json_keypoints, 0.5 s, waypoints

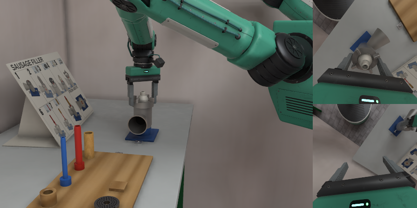R 573 74 369, 0 0 -100, 0 100 0, 110. L 489 370 127, 0 1 -100, 18 98 1, 75. Camera -384 981 393, 77 -59 -25, -61 -80 2
{"right": {"points": [573.3, 74.5, 488.8, 573.0, 9.4, 368.8, 573.0, 139.4, 368.7]}, "left": {"points": [488.6, 368.8, 246.7, 497.3, 416.4, 127.0, 479.8, 322.7, 126.4]}}

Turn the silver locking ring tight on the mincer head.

{"right": {"points": [573.2, 74.7, 488.7, 572.9, 9.6, 368.8, 573.0, 139.6, 368.6]}, "left": {"points": [488.1, 369.4, 245.4, 527.7, 384.3, 125.2, 447.2, 355.7, 125.5]}}
